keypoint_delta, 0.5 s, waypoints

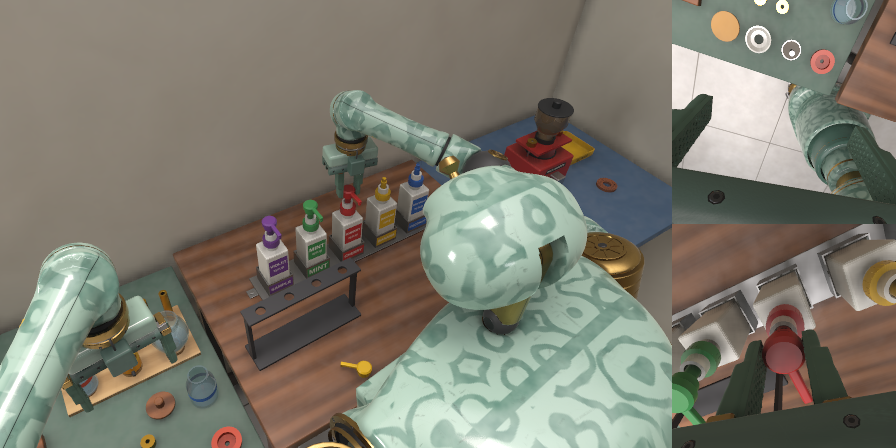R 41 783 893, -1 100 0, 94 1 35, 30. L -274 664 361, 0 100 0, 79 0 61, 110. Base. Camera 993, 1 71 71, 100 -2 0

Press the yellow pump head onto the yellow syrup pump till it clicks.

R500490499481501493522500509 L500499500499501501500500499 B500500500
